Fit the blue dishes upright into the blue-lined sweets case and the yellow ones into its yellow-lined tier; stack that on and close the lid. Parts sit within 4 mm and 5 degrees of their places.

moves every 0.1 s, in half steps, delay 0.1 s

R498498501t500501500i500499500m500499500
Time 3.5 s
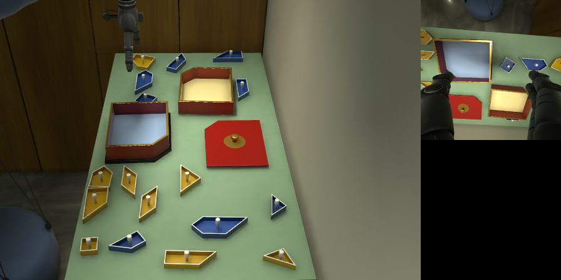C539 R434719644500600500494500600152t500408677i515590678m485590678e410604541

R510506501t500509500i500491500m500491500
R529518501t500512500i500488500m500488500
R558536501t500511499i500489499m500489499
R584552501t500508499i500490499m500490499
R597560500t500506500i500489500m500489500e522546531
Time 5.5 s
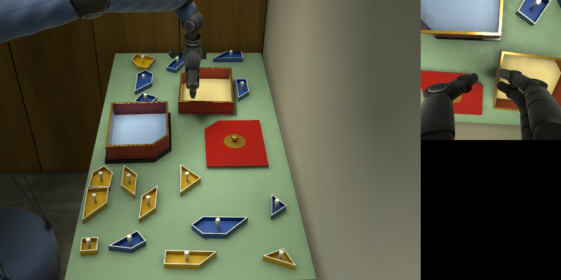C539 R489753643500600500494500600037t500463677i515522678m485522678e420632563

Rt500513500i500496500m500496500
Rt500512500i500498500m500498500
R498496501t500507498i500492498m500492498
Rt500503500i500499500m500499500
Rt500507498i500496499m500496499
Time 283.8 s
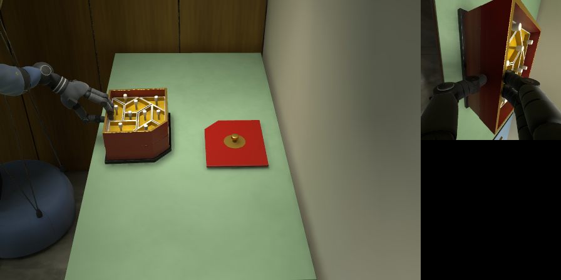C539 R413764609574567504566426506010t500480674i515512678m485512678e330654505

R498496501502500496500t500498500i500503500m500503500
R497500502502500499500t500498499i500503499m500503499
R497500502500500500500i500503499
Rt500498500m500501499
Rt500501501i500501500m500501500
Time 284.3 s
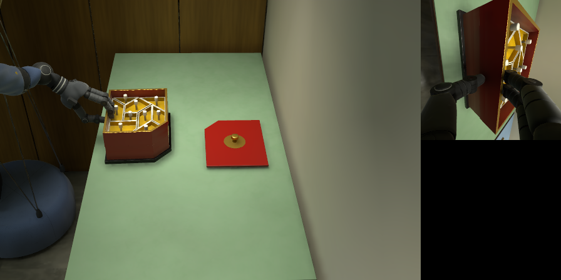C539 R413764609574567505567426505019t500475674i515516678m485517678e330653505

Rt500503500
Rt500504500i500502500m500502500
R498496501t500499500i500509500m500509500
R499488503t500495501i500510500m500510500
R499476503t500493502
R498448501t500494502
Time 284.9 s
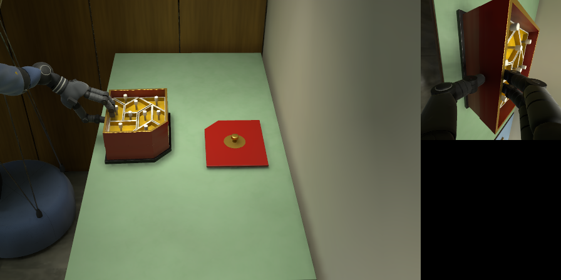C539 R413763609574567505566425505026t500475675i515524678m485524678e330652505

R499424503498498501500t500498501
R512436504492492505500
R525462503484484508500t500501500
R534476502480480510500
R539480499479480511500t500506499
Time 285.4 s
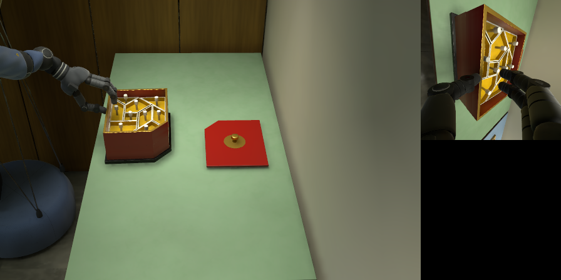C539 R415750609572569505568428513039t500466677i515527678m485527678e332638503

R550486497479478511500t500511498
R560492493477476512500t500517498
R563496495477474512500t500520497
R568496499476472511500t500523497
R575498502474466512500t500523496
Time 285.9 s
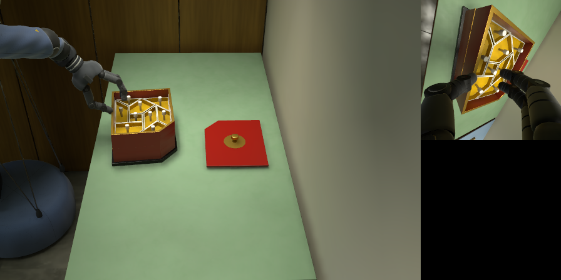C539 R424748608562579504571442540046t500459678i515527678m485527678e336635504

R583496504472460515500t500526495
R589494505470454517500t500529494
R594494507470448519500t500530493
R597492507471444521500t500529492
R598494509473442522500t500529491e579554554
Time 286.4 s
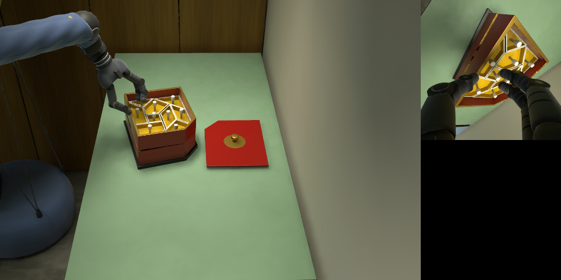C539 R441748607545589503557469576041t500464679i515527678m485527678e349652512

R596494510478440521500
R595494511480438520500t500524492
R582496510485446517500
R566496510491458513500t500520493
R552498512494466509500e551488532
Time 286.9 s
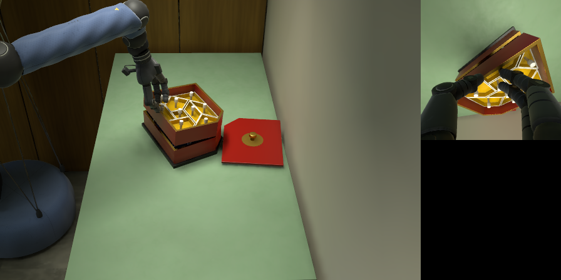C539 R462748606523597501516495599029t500476676i515527678m485527678e370663527

R556496514494466506500t500515494e552468526
R574502512495462508500t500514495i500499501e559464533
R504504502500500500500i500496501e492500491 B500500500
R493514500500506496500t500515496e471516480 B500500500
Ri500495500 B501500501
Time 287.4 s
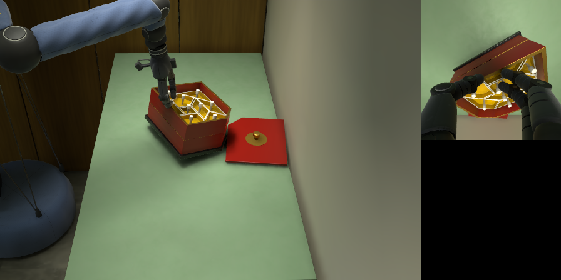C539 R469744608513599501503499600033t500473675i515530678m485527678e382658535

R480526487499494498500i500498500e465516475 B500500500
Re457518470
Re473484472
R493498497t500522495i500501500
Rt500520495
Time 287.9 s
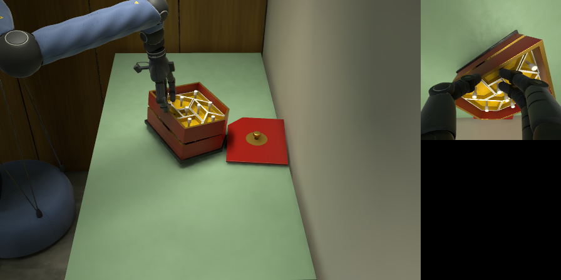C539 R467747607514599499509500600034t500470677i515526678m485527678e381658533

R499498510
Rt500518494
R499494510i500500499
R498494508
R498494508t500515494
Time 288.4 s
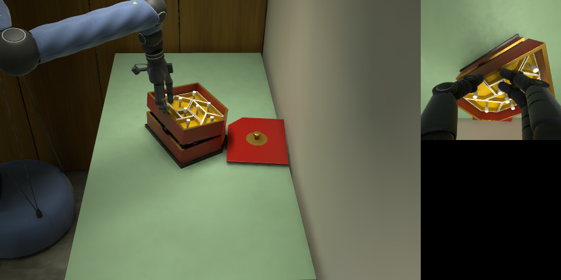C539 R466747605514599499505500600031t500474677i515528678m485527678e379656531

R500494507t500506497
R497498502t500488503
R496498500500496500500t500495504i500495500m500494500
R496498505498484501500t500494503i500500501m500499500e504488500
R498498511496470500500t500507498i500494498m500494498e513472501
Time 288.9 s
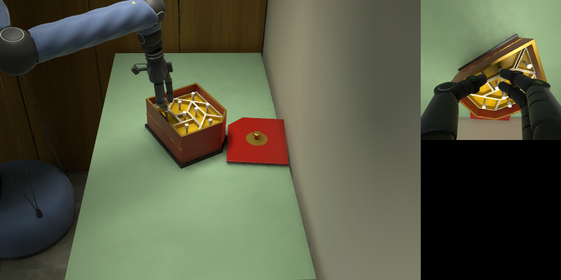C539 R466747606514599500503499600024t500480675i515526678m485526678e378656530

R499498517494454502500t500501501i500496500m500496500e521458503
R497498521492444503500i500496500e525450506
R498498520492440503500i500498501m500497501e526446507
R497498521493438504500i500496501m500496501e528444511
R496498519493438504500t500503499i500498499m500498499e527454513
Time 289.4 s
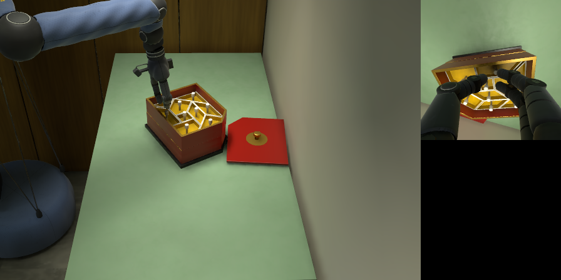C539 R466747610513599500461505592017t500481676i515521678m485521678e384644531

R498496520494438502500t500513495i500491497m500490497e519472512
R498498520494438502500t500499500i500498500m500499500
R498500520495438503500
R497500521495438503500t500493503e516494514
R497498521495438503500e522474517
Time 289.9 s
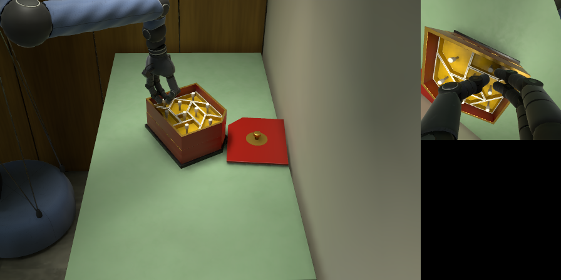C539 R466748614509600501417508555010t500484675i515516677m485516678e389638535

R498496523494438502500e523476518
R498496520494438502500
R497500518495438503500
R498500520498438504500
R498498520497438502500
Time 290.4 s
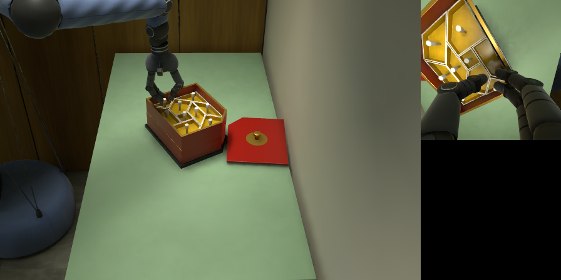C539 R466748619507600500400507500013t500481677i515517678m485517678e394633539

R498498520497438502500
R497498521497438502500e519492519
R498498523498438504500
R498498523499438503500
R498498520499438503500
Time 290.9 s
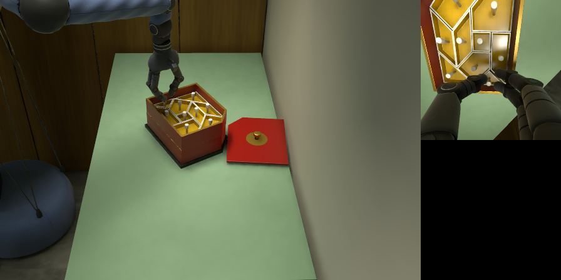C539 R466749625503600501417503445013t500481677i515517678m485517678e399632544

R497498518498438501500
R497498518498442501500
R498500515499454503500
R498498511499468503500
R497496507500484500500
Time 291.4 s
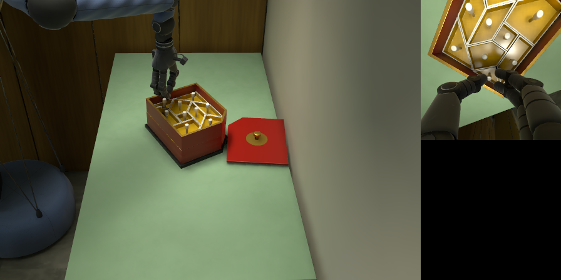C539 R466749629501600501456501410013t500481677i515517678m485517678e402631548

hold
hold
R498510497
R498524494498500501500
R500536496e506512510
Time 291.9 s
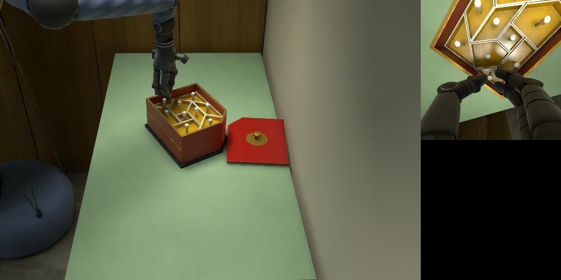C539 R466750630501600501463501407013t500481677i515517678m485517678e402632548

R497540499
R493532500
R489520498
R489506498
hold
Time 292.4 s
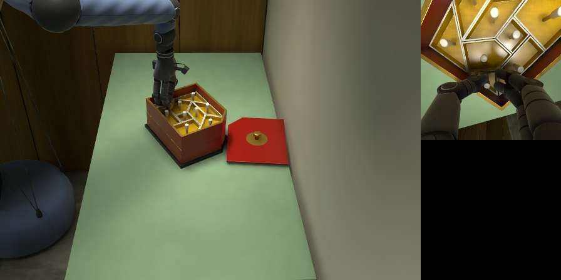C539 R465759628500600500463500407013t500481677i515517678m485517678e403635549

R494498502
hold
hold
R498496501
Rt500500499
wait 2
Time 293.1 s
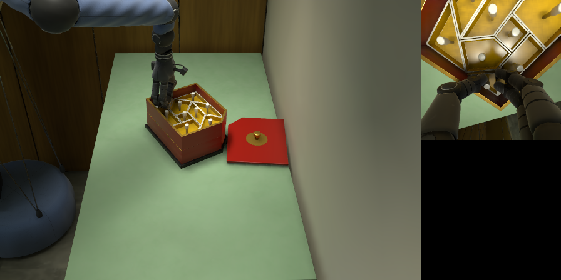C539 R465760628500600500463500407014t500481676i515517678m485517678e402635549

R498496501
hold
Rt500500501
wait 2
R499492503
R503484505
R502464503
R503448501
R522458491
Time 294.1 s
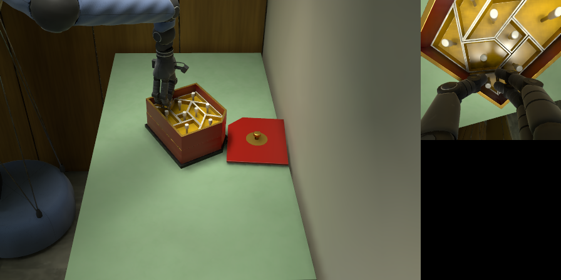C539 R466756628500600500463500407014t500481677i515517678m485517678e402634549

R546480480
R558494472
R558498472
R559498474
R558496472
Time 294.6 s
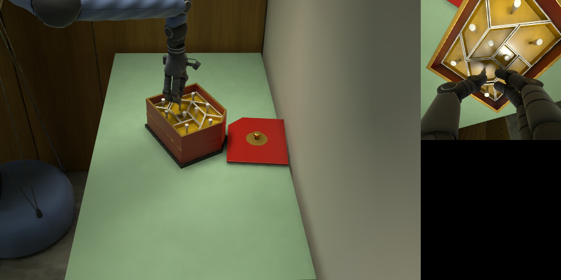C539 R477751623500600500463500407014t500481677i515517678m485517678e404631551

R558496472e518496524
R557498474
R550504478
R542512480
R522526491
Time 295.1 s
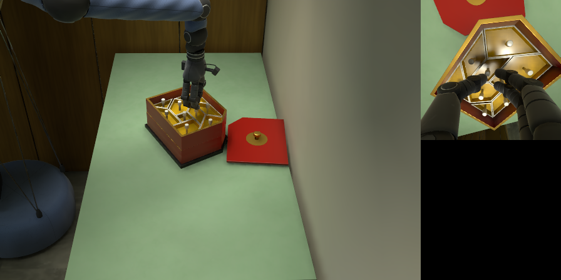C539 R493752616499600500463500407014t500481677i515517678m485517678e409631557

R503534498
R491528501
R489512502
R489502502
R489498502
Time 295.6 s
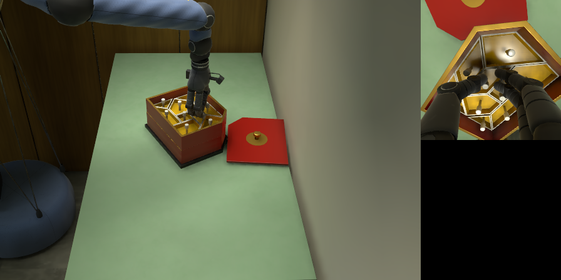C539 R496759614500600500463500407014t500481677i515517678m485517678e410634559

hold
Rt500500499
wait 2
R500494500t500496500i500505500m500505500
R503486501t500493500i500506500m500506500
R501464502
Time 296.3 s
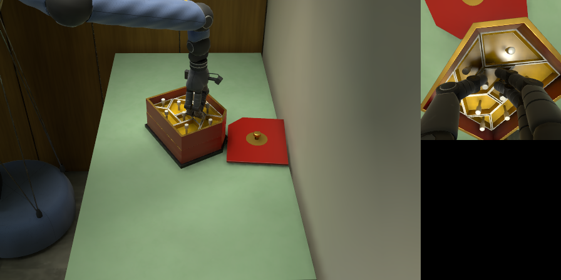C539 R495759614500600500463500407016t500480676i515518678m485518678e410634558

R499442503500502500500t500497500i500503500m500503500e497474495
R496420500501510497500e498446489
R490414499502520496500t500501500e489450479
R483440496506540494500e476480466
R476478492510560494500e464514454
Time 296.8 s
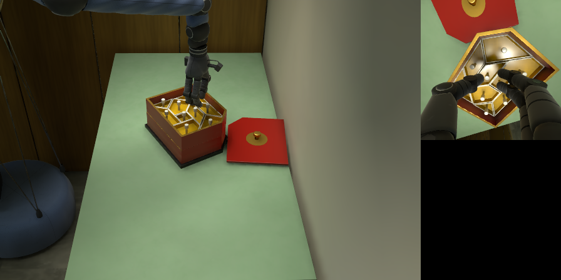C539 R495744614502600501456502410027t500474676i515523678m485523678e408625554

R475496490514574491500e455534448
R474500488515580490500e447530443
R472500489519584493500
R469500492522584493500
R470496490525586494500
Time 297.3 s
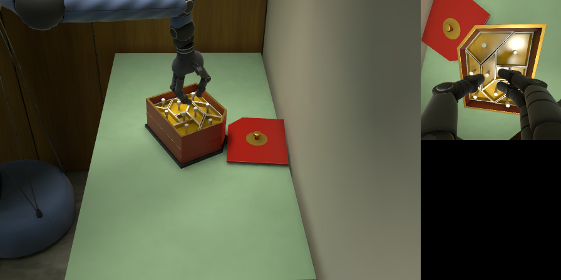C539 R489742611513599508411515458026t500475676i515523678m485524678e395629540

R469498489527584494500
R469500489529582498500
R471500488532582498500e439508453
R472500489535582499500
R470500490536580501500
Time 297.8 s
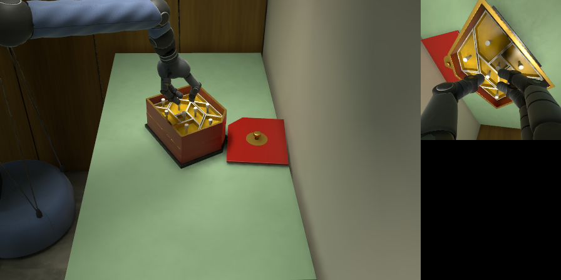C539 R482742608527595517409519537026t500475676i515523678m485524678e379633526

R470500490539578501500
R470498490540578503500
R469498489544576505500
R472500489546576506500
R471500488548574508500
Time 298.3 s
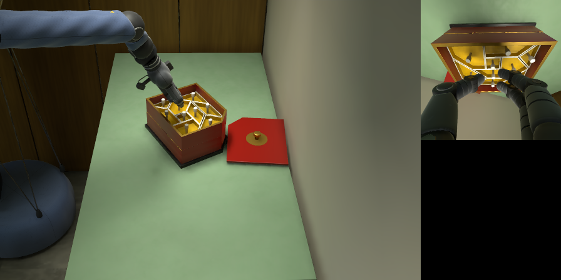C539 R476743605540588525459493591026t500475676i515523678m485524678e363634515

R470500490549572509500
R470500490551570510500
R472500489554568511500
R471500488555568512500
R470500490556564514500
